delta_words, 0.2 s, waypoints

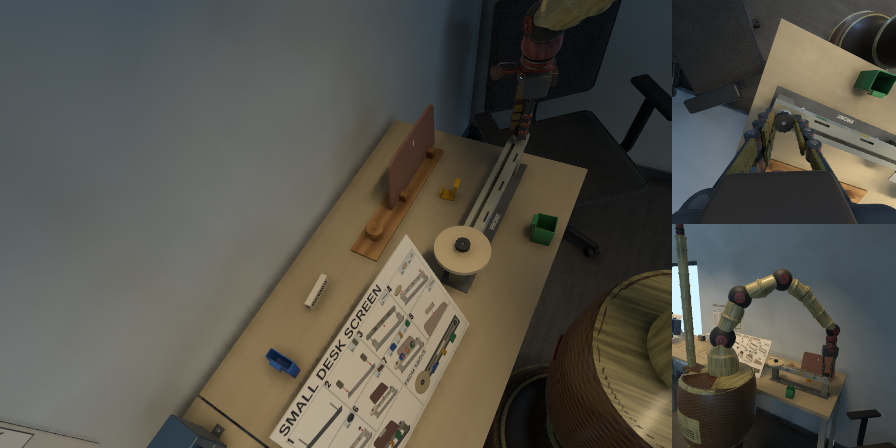R 338 768 798, 0 100 -1, -12 -1 -99, 29. Base. Camera 929, -14 80 58, 98 18 0

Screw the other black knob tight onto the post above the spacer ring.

R right 0 cw 4 close 10 B500500500
